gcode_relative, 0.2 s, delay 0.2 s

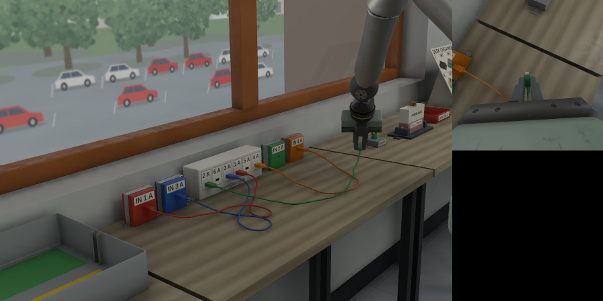R 526 -179 821, 25 -43 -87, -86 -51 0, 12. Base. Camera -221 1237 1255, 65 -71 -27, -75 -66 -4

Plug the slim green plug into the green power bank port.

G91 G1 X16.4 Y17.7 Z2.0 A-0.1 B0.1 C8.5 S0.0
